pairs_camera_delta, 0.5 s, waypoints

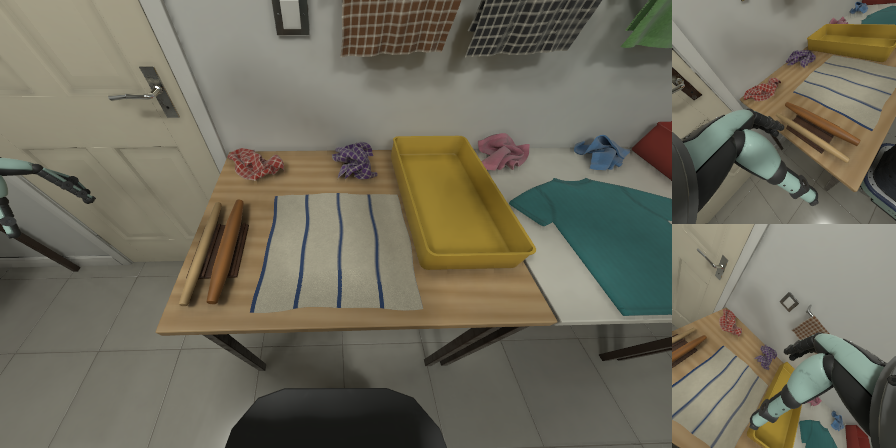R -41 -203 152, 0 63 78, 0 -78 63, 81, tips 13 -10 103, 18 89 104, 3 90 105. L -450 -18 389, 33 81 48, -33 58 -75, 81, tips 13 10 103, 18 -89 104, 3 -90 105. Base. Head 0 43. Camera 542, 0 -62 -78

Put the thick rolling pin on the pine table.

R: position x=+1 y=+0 z=+0 rotation rx=+0.0 ry=-0.1 rz=+0.1 | L: position x=+122 y=+15 z=+119 rotation rx=+19.7 ry=+28.2 rz=+40.0 | base forward=+0 left=+0 turn_left=+0.0
